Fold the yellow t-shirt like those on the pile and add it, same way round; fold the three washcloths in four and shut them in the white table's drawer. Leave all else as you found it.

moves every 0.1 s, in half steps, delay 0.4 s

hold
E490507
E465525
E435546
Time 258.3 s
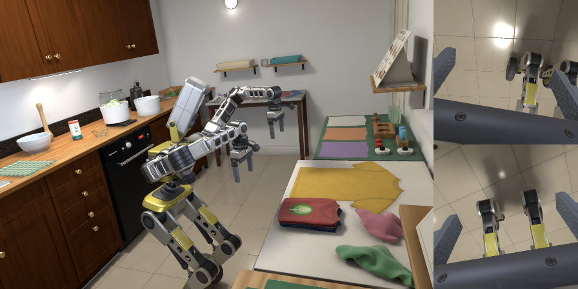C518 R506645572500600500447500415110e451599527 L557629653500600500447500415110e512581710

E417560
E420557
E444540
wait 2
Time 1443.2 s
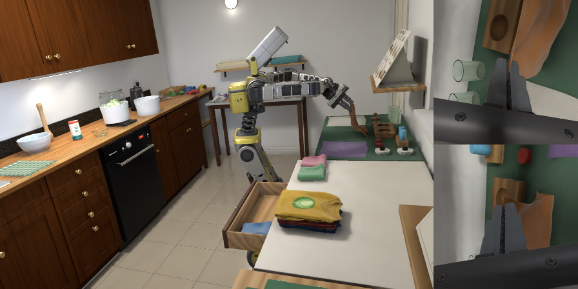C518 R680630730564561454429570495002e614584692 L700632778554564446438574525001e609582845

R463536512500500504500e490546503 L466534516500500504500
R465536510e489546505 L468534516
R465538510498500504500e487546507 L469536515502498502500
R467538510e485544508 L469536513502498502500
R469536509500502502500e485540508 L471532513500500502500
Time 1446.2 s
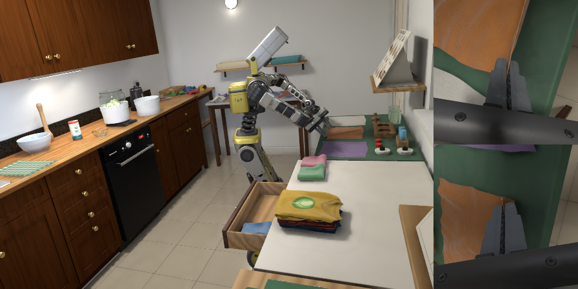C518 R646672743557569456422562497002e597624698 L667672791547572448430566527001e596590856

R498496504 L498498500
R492498505e492508505 L494496503
R485496506e487514506 L485496508
R477496507e485518506 L477496511
R471496509e481520506 L473494513
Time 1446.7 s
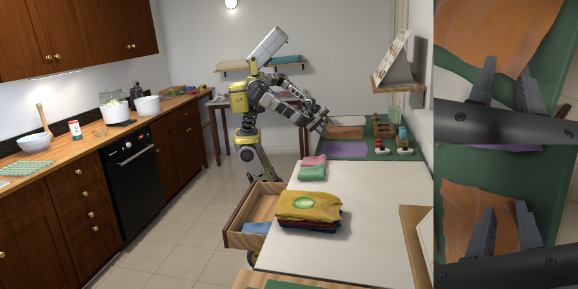C518 R647671743557570456422562498024e597625698 L668671791547572449429565528023e597589856

R469494509e479522506 L473492513
R469484509500496502500e480522500 L471484513
R471474507503490506500e481522492 L471474513
R474456505505484508500e482520486 L475456511
R479442506507480511500e475522491 L481442508
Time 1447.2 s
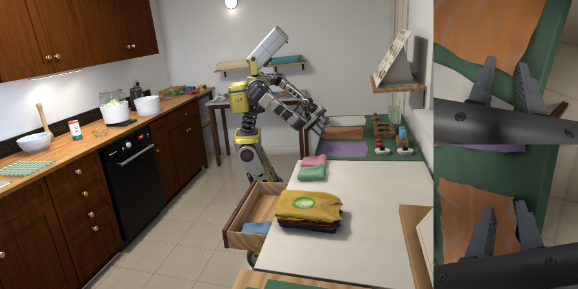C518 R641670745557570457422562498024e593628699 L663669794547572449429565528023e593588859

R489434505509476513500e456532505 L490434503
R498438500507476513500e450534518 L496438500
R502462498505484508500e468522516 L500460500
R502488498e489508505
hold
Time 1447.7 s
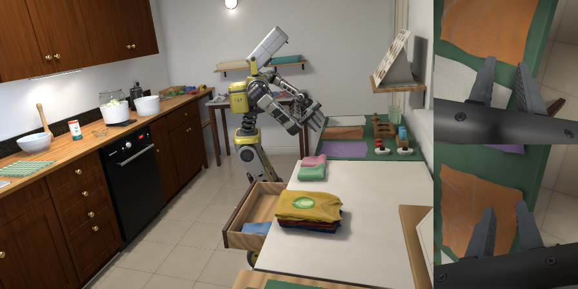C518 R635660747557575466419557491024e587634697 L657660797547572450429565527023e583584864

hold
hold
hold
L495488507500498504500
L488474517503496508500
L483462526503494512500
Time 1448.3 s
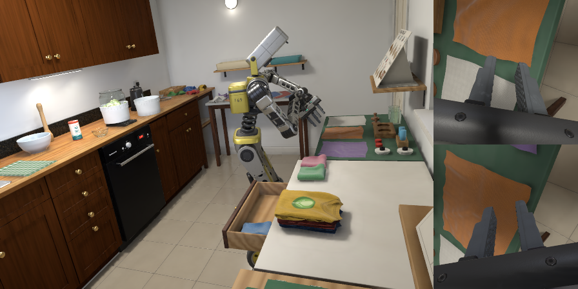C518 R635652747556580476417553484024e580639700 L657651797547572449429565528023e580582866

L479452530504492514500
L474442537506490517500
L469436544508488521500
L467432546508488521500
L469432546508488521500
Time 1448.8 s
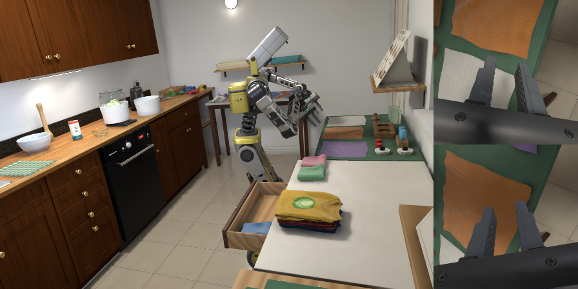C518 R635652747556580476417553484024e580639700 L654645801544576452424560526023e575580868

L472440539506490521500
L478448535506490517500
L483460528506492513500
L486470520503494510500
L493484511
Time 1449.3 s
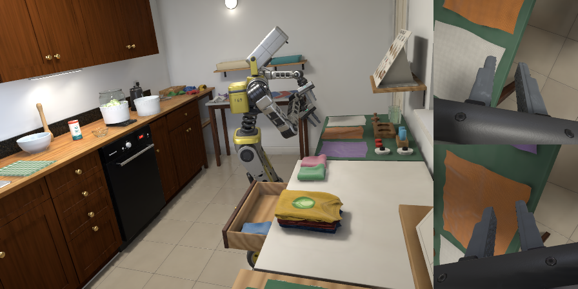C518 R635652747556580476417553484024e580639700 L646627813534587463412543521023e565579870

L498494504500500502500
hold
hold
hold
hold
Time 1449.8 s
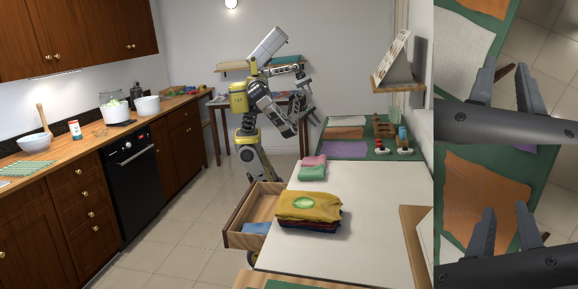C518 R635652747556580476417553484024e580639700 L642619819527590467408534517023e563578870

hold
L502500498
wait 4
R502500502498496500500
R506502501494488503500
R510504501490480505500e520490484
R514506500487472507500e529484475
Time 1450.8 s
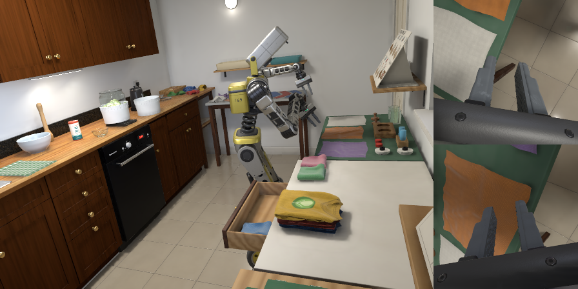C518 R635652747556580476417553484024e580639700 L642619819527590467408534518023e564578870

R518510498483464508500e533480468
R519512494479458510500e538474464
R523512487475454515500e544468457
R524514481472450519500e545460453
R525514473470446521500e547452449
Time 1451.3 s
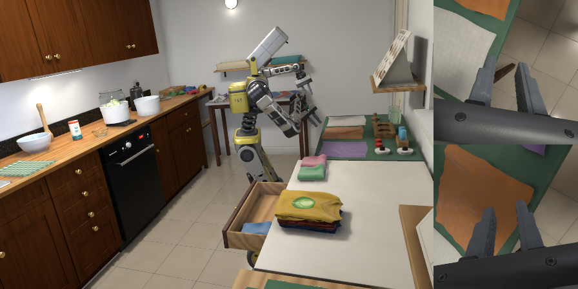C518 R637652747556580479419549468024e584637697 L642619819527590467408534518023e564578870

R524512463470446523500e546444443
R523510451471446527500e546436439
R522506441471448529500e541430437
R521498433475452533500e535424438
R516490426480456534500e529416436
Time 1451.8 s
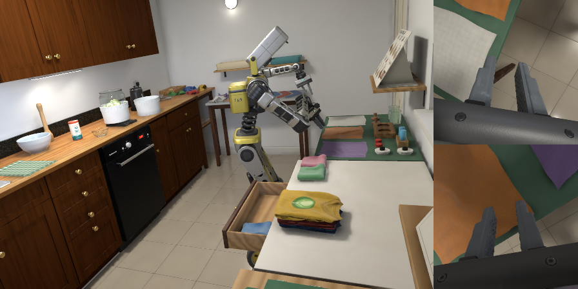C518 R643656743552584484438524426024e595627685 L642619819527590467408534518023e564578870

R514480422484460534500e521412437
R510472424490464533500e511412438
R506462427496468533500e504412443
R503454431503472532500e496416446
R499448440509476527500e488420447
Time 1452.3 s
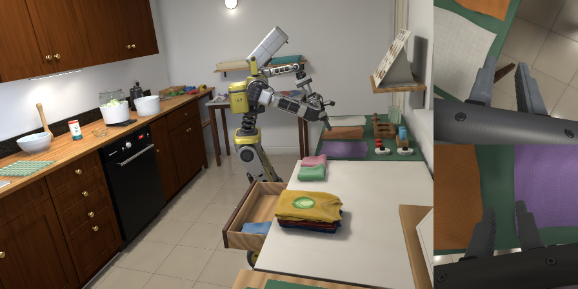C518 R648657729537591483474493404024e606608668 L642619819527590467408534518023e564578870

R497444450513480523500e485426455
R498442460516484518500e479430458 Le498502500
R498442466520486514500e476436462
R499444472521488510500e476448468
R498448480521490508500e475458471
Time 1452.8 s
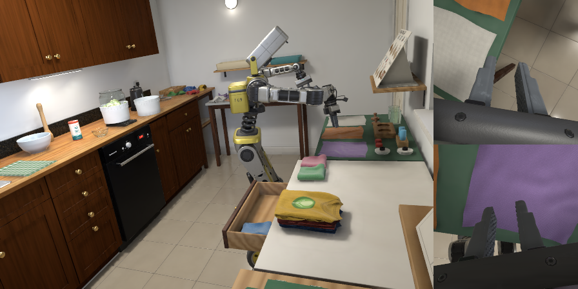C518 R650646707512599489510488401024e606584652 L642619819527590467408534518023e564578870

R498454486519492504500e477464476
R501460490516496502500e480474480
R501468494512496501500e484482486
R500480496508498499500e489486491
R500492498
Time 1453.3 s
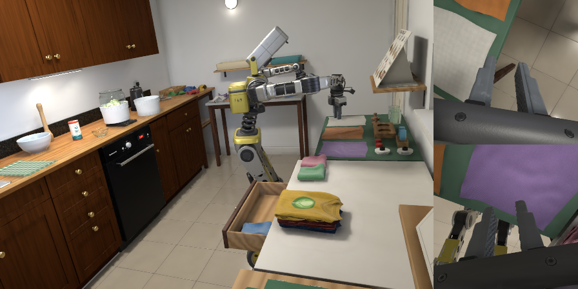C518 R649630699501600508524508403024e599569642 L642619819527590467408534518023e564578870

hold
hold
R500500500
hold
B500500497
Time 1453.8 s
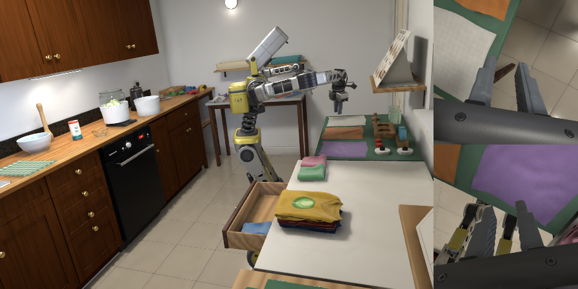C518 R649623697501598518527517405024e595564639 L642619819527590467408534518023e564578870

B500500489
B500500477
R500500498 B500500464
B500500452
R500500498 L502500498 B500500443
R500500498 B500500435
B500500429
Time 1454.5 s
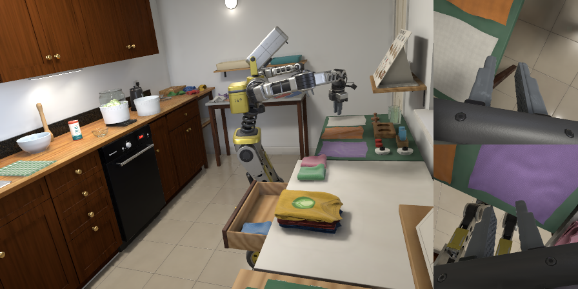C518 R647623693501598518523517404024e592564637 L645619815526590466408534521023e568578869

B500500426
B500500425
B500500426
B500500429
B500500435
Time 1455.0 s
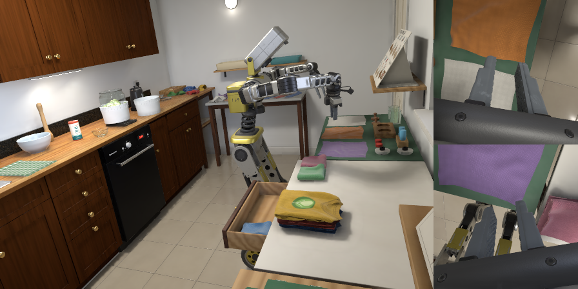C518 R635623672505598517504517402024e566564626 L657619792519590462414534538023e596578858

B500500443
B500500453
B500500464
B500500476
R501500501 L500500503 B500500489
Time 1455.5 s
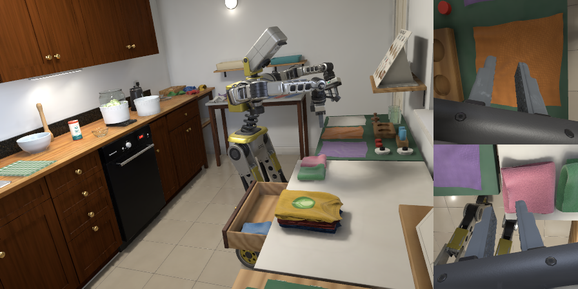C518 R610623645510598515475517405024e534564622 L666619753507591458429534562023e625578837

hold
hold
hold
L500500500
hold
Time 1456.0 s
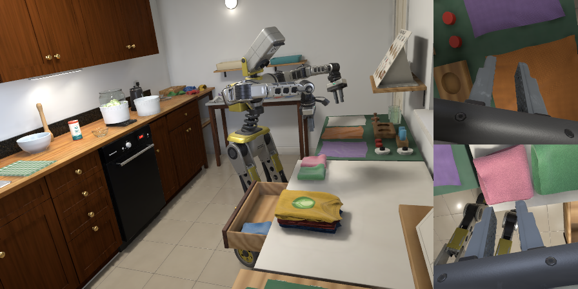C518 R597623636512598514463517409024e519564623 L666619737502591458437534570023e635578826

hold
R500502500 L500502500
R500514500e500514500 L500514500e500514500
R500532500e500532500 L500532500e500532500
R500546500e500544500 L500544500e500542500
R500552500e500546500 L500550500e500542500
R500548500e500546500 L500548500e500542500
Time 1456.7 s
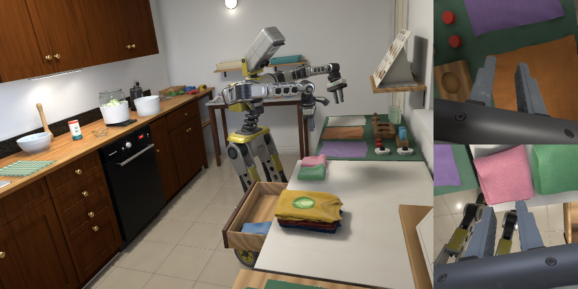C518 R598623636512598514464517408024e519564623 L666619737502590457437534570023e635578826

R500544500e500544500 L500546500e500544500
R500538500e500542500 L500540500e500544500
R500524500e499532501 L500526500e501538499
R500508500
hold
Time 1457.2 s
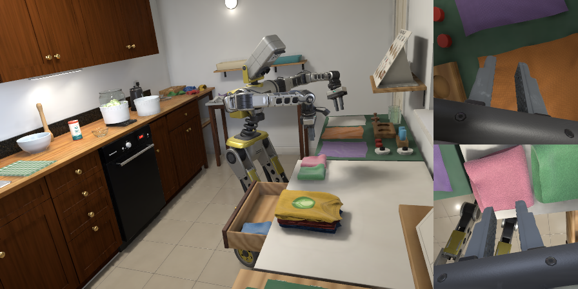C518 R597635637511598514464517408024e520575623 L666631738502590457437534570023e635588826

hold
hold
hold
R495506486
R488510470500500500513
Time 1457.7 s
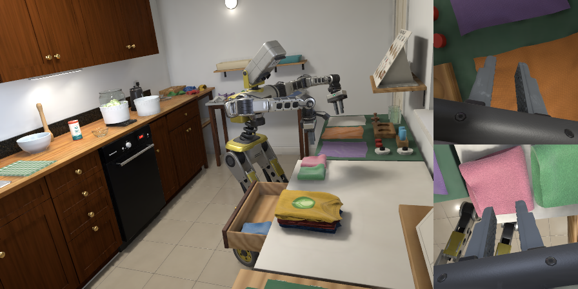C518 R598640637512598514464517409024e519581623 L666636737502590457437534570023e635596826

R483516456
R481520449500500500511
R477528439
R473536431500500500509
R473542429e482518495
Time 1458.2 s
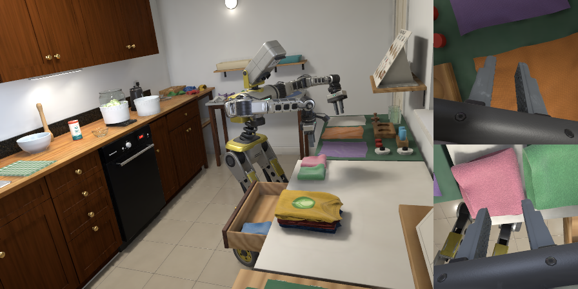C518 R596642632511598514464517409037e518582622 L666636737502590457437534570023e635596826

R475544433
R477542441
R483540453499500501505
R490532463
R492526472
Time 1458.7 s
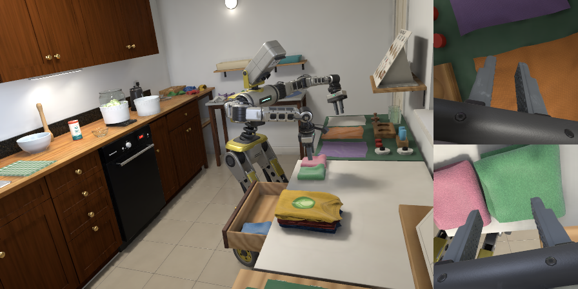C518 R590650617512598514464518409057e513587621 L666636737502590457437534570023e635596826

R495514486
R499504496
hold
hold
hold
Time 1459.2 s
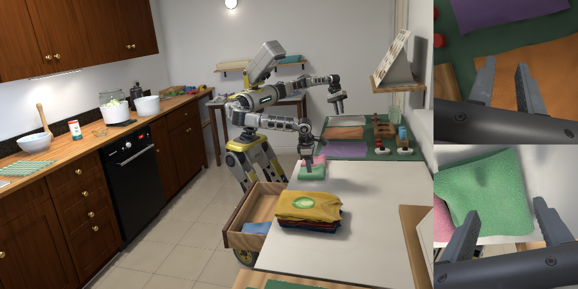C518 R585660604511598514463517408062e512593620 L666636737502590457437534570023e635596826

R499510501
R499520501
R497530500501500499500
R499534499
R499532499
R499524501
R499512501
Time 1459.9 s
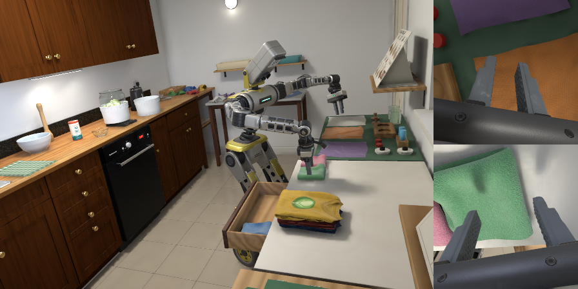C518 R585663604511598514464517408062e512594620 L666636738502590457437534570023e635596826

hold
R500502500
hold
hold
R500502500
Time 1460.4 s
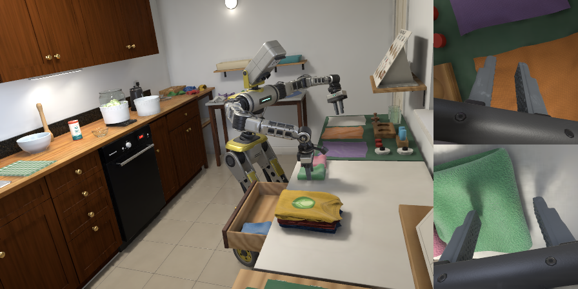C518 R584669604512598514464518409062e512597620 L666636737502590457437534570023e635596826

R500504500
R500508500
R500510500
R501510499e506500500
R501510499e508496500
R500510500e503502500
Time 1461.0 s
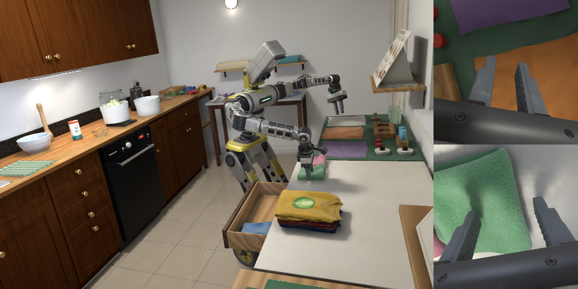C518 R584670604512598514464518409062e512598620 L666636737502590457437534570023e635596826

R500510500e503506500
R500510500
R500508500
R500500500
hold
